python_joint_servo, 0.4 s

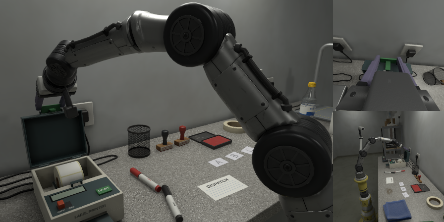R joints -21 25 10 69 -40 28 49, 661 180 226, 82 0 -57, 0 -100 0, 49. Camera -57 316 407, 77 -57 -28, -59 -81 2
arm.servo_j([-0.370, 0.445, 0.180, 1.207, -0.695, 0.482, 0.856])
arm.gripper.move(0.049)

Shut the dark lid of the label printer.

arm.servo_j([-0.398, 0.351, 0.133, 1.292, -0.469, 0.661, 0.666])
arm.gripper.move(0.039)
